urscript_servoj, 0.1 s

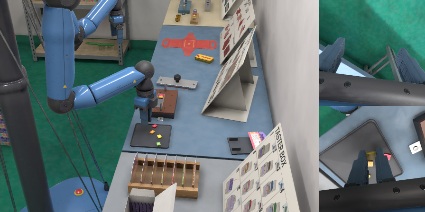R joints -5 -14 117 0 -102 56, 343 -194 47, 0 0 -100, 78 63 0, 18. L joints 34 16 99 0 -115 -34, 445 457 135, 0 0 -100, 0 100 0, 94. Torso joints 755. Base. Camera -133 -1442 965, 33 78 -54, 92 -40 -1
servoj([-0.0843, -0.2521, 2.0376, -0.0009, -1.7834, 0.9778]) # right
rq_move(207) # right
servoj([0.5848, 0.2731, 1.7258, -0.0002, -1.9990, -0.5848]) # left
rq_move(0) # left
set_torso([0.755])
set_base([0.000, 0.000, 0.0000])

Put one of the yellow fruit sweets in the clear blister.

servoj([-0.1370, -0.1822, 2.0236, -0.0014, -1.8395, 1.1874]) # right
rq_move(216) # right
servoj([0.5846, 0.2735, 1.7250, -0.0002, -1.9988, -0.5846]) # left
set_base([0.000, 0.000, 0.0002])
